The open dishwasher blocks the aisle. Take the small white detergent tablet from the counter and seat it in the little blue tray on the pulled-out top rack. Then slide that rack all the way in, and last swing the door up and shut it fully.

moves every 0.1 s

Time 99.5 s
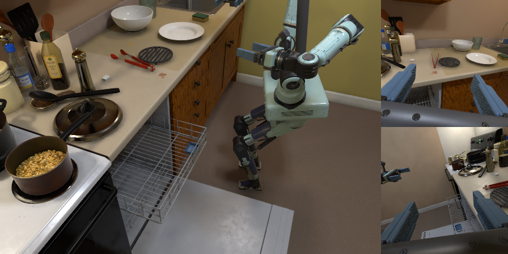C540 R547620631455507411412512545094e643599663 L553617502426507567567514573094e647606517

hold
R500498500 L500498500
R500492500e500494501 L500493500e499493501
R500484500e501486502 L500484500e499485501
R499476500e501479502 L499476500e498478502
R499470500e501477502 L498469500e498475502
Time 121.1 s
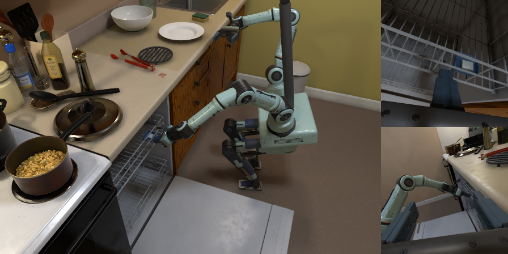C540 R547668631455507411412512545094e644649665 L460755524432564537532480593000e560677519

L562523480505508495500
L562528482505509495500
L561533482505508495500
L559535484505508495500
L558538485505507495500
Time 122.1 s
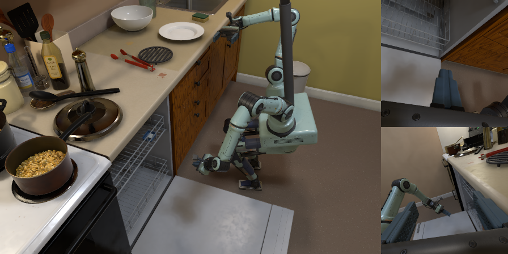C540 R547668631455507411412512545094e644649666 L511784509451565559547463580000e567682503

L555539487503504497500
L555539487502503498500
L556538487502503498500
L556538487
L557537487500502499500
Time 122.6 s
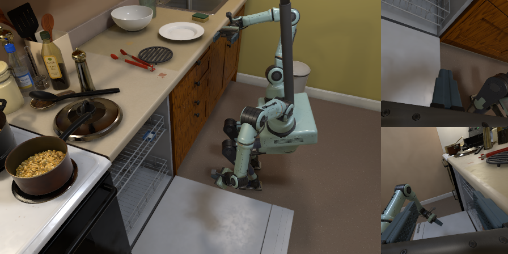C540 R547668631455507411412512545094e644649665 L535801503456564563549458577000e569694493

L557537487
L557535487
L557535487499500501500
L558534487499500502500
L558534487498499502500
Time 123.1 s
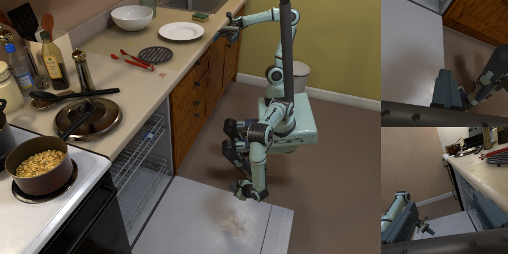C540 R547668631455507411412512545094e644649666 L558815498456564563550459576000e577708483

L558533487498499502500
L558532487497498502500
L559531487496498503500
L560530487495497503500
L560530487494497503500
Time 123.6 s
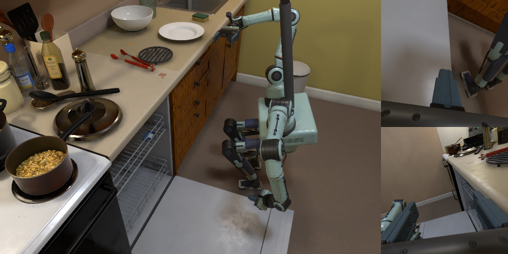C540 R547668631455507411412512545094e644649666 L586831492452565559549465580000e592723474

L560530487494496503500
L560529488493496504500
L560529488492496504500
L560529488491495503500
L560529488490495502500
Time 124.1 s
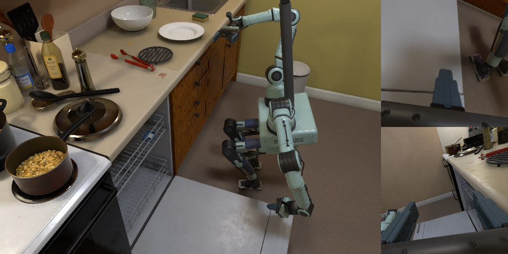C540 R547668631455507411412512545094e644649666 L612844486445568548546477586000e613737471

L561529488489494502500
L561530488488494501500
L561531489487494500500
L560532490486494498500
L558535493485494496500
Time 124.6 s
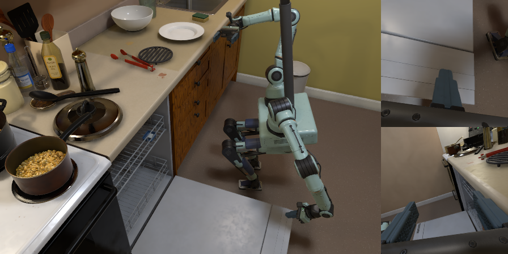C540 R547668631455507411412512545094e644649666 L636855482440573533539491591000e636750477

L553537495485494494500
L540538499488495494500
L525536501491496495500
L509535504494498497500
L499534506496499499500
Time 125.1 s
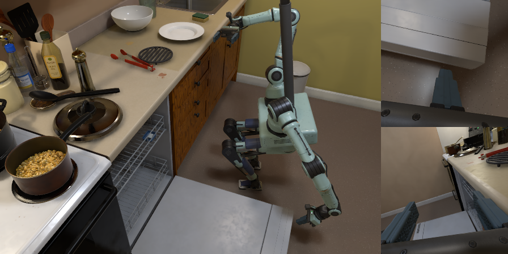C540 R547668631455507411412512545094e644649666 L655871481444581514532506594000e649762487

L491533508497499501500
L487532509497499502500
L484531510498499502500
L482529510498499502500
L483524508
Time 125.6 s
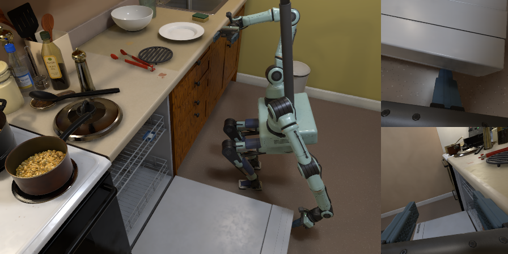C540 R547668631455507411412512545094e644649666 L649887485442581510531511595000e649775498

L486518506
L491510504499500500500
hold
hold
hold
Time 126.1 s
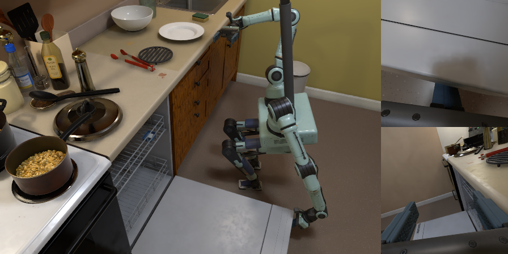C540 R547668631455507411412512545094e644649665 L646891487441581509531512594000e648779501

hold
L500493499
L499485500501500501500
L499470500502501502500
L497457501503502504500
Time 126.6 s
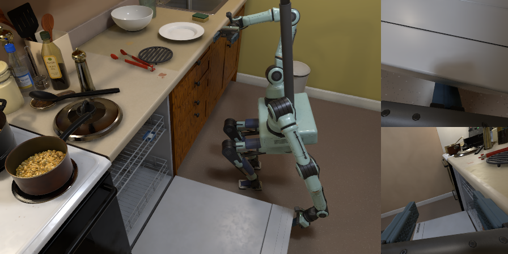C540 R547668631455507411412512545094e644649665 L646887487441580510530511595000e648774496

L495443501504503505500
L493435502505504506500
L490430503505505506500e487443464
L488429504505505505500
L486429504506506504500
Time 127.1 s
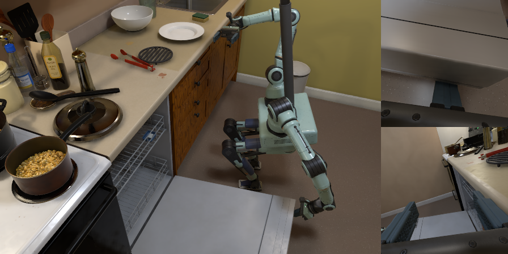C540 R547668631455507411412512545094e644649665 L643861488436575518535507593000e645751480

L484428505506506504500
L481428506506506504500
L479429507505506503500
L477430507505507503500
L475431508504507502500
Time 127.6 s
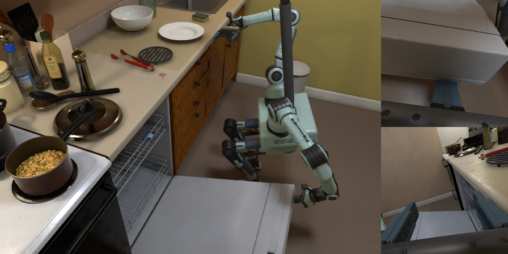C540 R547668631455507411412512545094e644649665 L637831491436571529543502590000e635726472

L473432509504507502500
L471433510504506502500
L469434511504506501500
L467435512504506501500
L465435513504506501500
